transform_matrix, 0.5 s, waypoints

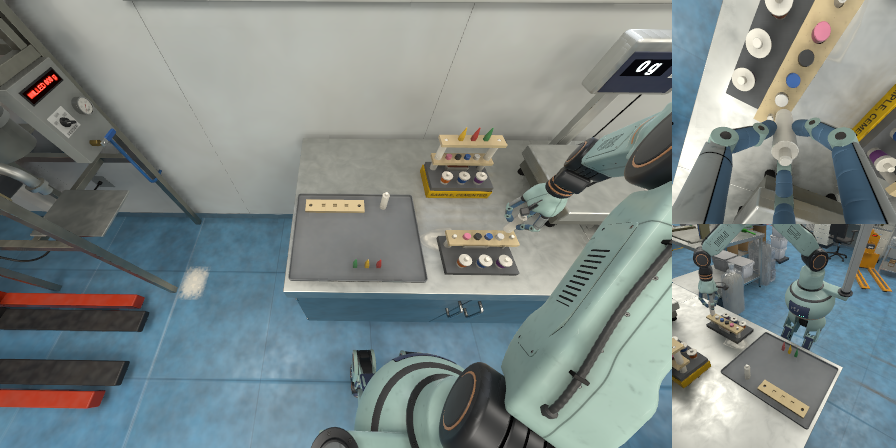R 447 -333 159, 0 1 -100, 100 2 0, 21, tips 0 -18 146, 16 10 146, -16 10 146. Base. Camera 40 212 782, 52 2 -85, 3 -100 0
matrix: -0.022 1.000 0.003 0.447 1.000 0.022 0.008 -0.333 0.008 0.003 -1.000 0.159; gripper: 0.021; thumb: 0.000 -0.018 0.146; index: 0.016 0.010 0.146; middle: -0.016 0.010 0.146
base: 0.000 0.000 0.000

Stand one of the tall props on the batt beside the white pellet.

matrix: -0.022 1.000 0.001 0.435 1.000 0.022 0.003 -0.358 0.003 0.001 -1.000 0.148; gripper: 0.006; thumb: 0.000 -0.010 0.142; index: 0.006 0.004 0.141; middle: -0.007 0.004 0.141
